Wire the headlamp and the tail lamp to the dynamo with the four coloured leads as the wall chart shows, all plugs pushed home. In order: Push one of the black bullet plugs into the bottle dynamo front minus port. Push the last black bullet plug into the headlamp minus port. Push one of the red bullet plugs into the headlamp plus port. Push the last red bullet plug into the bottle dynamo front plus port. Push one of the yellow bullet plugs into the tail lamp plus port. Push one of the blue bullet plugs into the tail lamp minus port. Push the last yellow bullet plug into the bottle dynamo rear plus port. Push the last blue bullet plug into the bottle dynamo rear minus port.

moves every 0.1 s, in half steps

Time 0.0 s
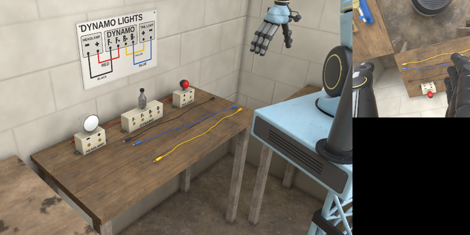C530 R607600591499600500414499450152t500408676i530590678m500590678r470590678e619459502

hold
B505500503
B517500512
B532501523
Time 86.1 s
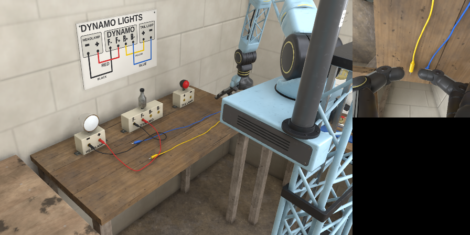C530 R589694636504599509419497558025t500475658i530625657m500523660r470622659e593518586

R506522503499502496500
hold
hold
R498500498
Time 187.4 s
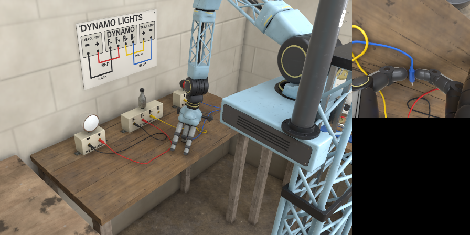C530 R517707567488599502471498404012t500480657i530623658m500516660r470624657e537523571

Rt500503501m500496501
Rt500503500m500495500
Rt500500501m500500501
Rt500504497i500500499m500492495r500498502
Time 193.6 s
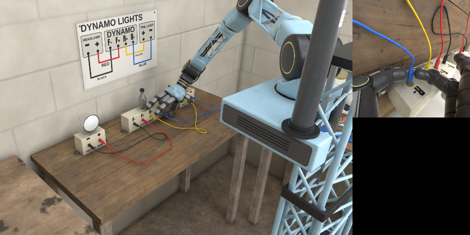C530 R485698608447573457458433439012t500480657i530596676m500516660r470596675e582558597

R498500498517494506500t500501500i500506497r500506498
Rt500501500i500516491r500517491
Rt500501501i500519489r500520488
Rt500500501i500518488r500517488
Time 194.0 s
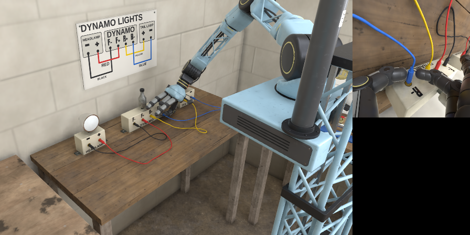C530 R485698608446574461461437433015t500480657i530609669m500518660r470610668e584556597

Ri500514490r500513490
R500500500t500501501i500510491m500499500r500509493
Rt500505500m500495500
Rt500505500i500503497
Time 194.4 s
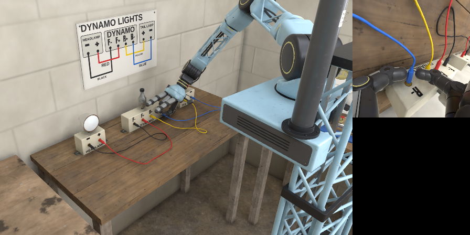C530 R485698608446574461461437433013t500481658i530623658m500517660r470624657e584556597

Rm500495500
Rt500502499m500495498
Rt500508494i500496504m500484490r500495504
Rt500515490i500493506m500475483r500493506
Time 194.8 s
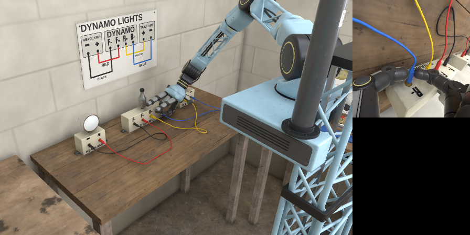C530 R485698608446574461461437433007t500483658i530624657m500514660r470624658e584556597

Rt500517489i500493506m500473481r500493506
Rt500518489i500492506m500473482r500492506
R496500503i500492506r500492506
R493500505i500492506r500492506
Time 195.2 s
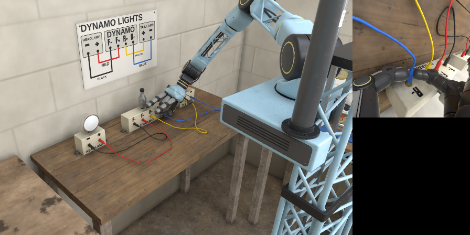C530 R485698608446574461461436433005t500484657i530615665m500512659r470614666e583557597

R489500510i500492505r500492505
R485498512i500492505r500492505
R484498514i500492505r500493504
R482498517t500517490i500492505r500493504
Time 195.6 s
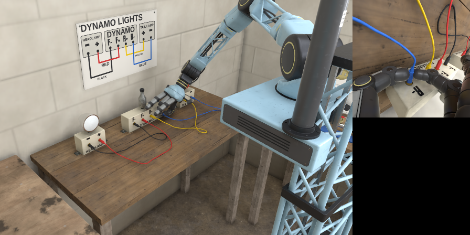C530 R484698609446574461461436433004t500485657i530605671m500513659r470605672e582558596

Ri500492504r500494503
hold
R495498505i500496502r500496502
R502498498i500497501r500496502
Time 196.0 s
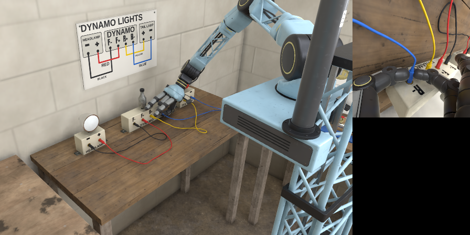C530 R484698609446574461461436433004t500485657i530597675m500513659r470599675e582557597

R502498498
hold
hold
R502500498t500509495m500485492
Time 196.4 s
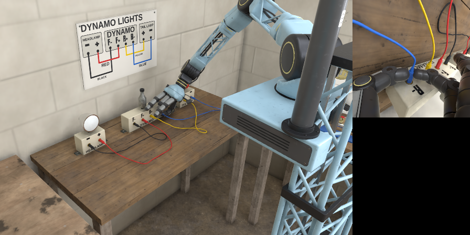C530 R484698609446574461461436433004t500485657i530595676m500513659r470596676e583557597

R504500497t500500499m500499500r500501500e496494499
Rt500499500m500499500
R506500497m500500499
R506498497t500500499m500500499
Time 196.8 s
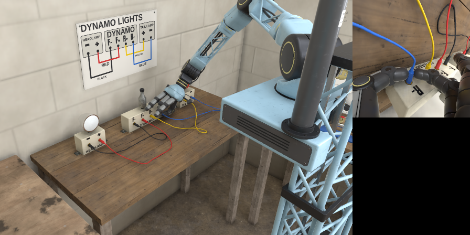C530 R484698608446574461461436433009t500483657i530595676m500515660r470597676e582556596

R506494501t500499499m500500499r500499500
R513482504t500495499i500502499m500504499r500501499
R523464505502500500500t500490500i500514492m500509500r500513492
R536438499511498490500t500489502i500520489m500512501r500517490e529420488
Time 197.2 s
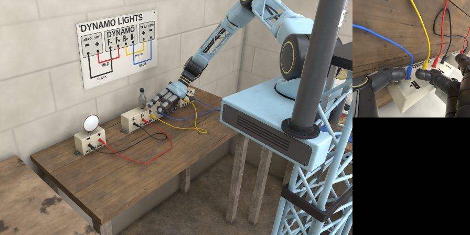C530 R487694609446575461461437433016t500479656i530598674m500518659r470599674e585552596

R543418492520496481500t500488501i500518489m500512501r500516490e527388478
R540418483525496478500t500492501i500514491r500516489e508374467
R533430475527496476500i500511491m500505500r500512490e478374457
R528438470527496474500i500509493r500509493e456376445
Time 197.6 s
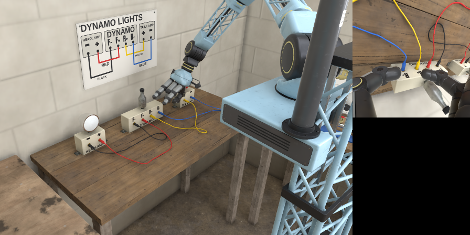C530 R497677605461589476454459421039t500468657i530621660m500530660r470621660e587527590

R524438465527496474500e441378435
R523438463527496474500r500505496e427382425
R521442463525498474500e420390416
R519448463523498477500r500502498e416404412
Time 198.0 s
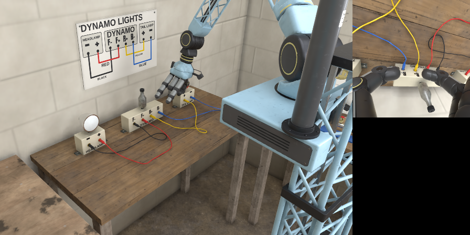C530 R503665598477597494450483415040t500467658i530625657m500531660r470624657e574502575

R517450461523498477500e415414406
R514456466519500479500e424430413
R510466472512500486500e444452431
R506478485507500491500e466470456
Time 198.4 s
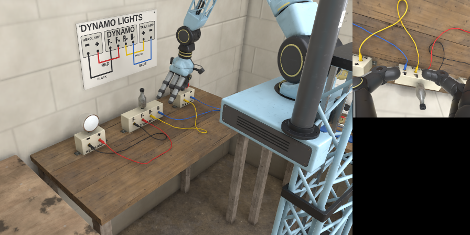C530 R506657591488599505450499414040t500467658i530625657m500531660r470625657e561487558

R503490494
hold
hold
hold
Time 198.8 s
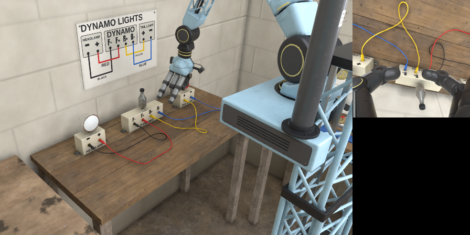C530 R506656591490599506450500414040t500467658i530625657m500531660r470625657e559486555

R500500500
hold
hold
hold
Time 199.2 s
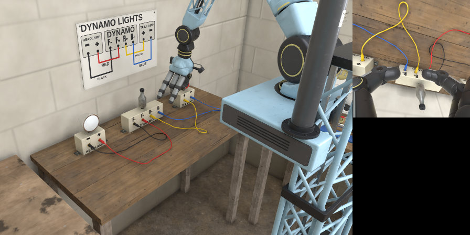C530 R506656591490599506450500414040t500467658i530625657m500531660r470625657e559486555

hold
hold
hold
hold
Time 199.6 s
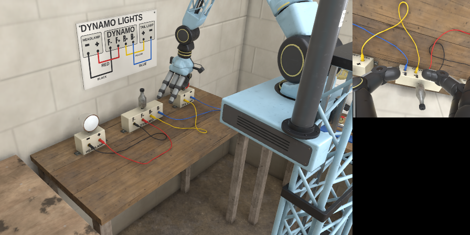C530 R506656591490599506450500414040t500467658i530625657m500531660r470625657e559486555

done
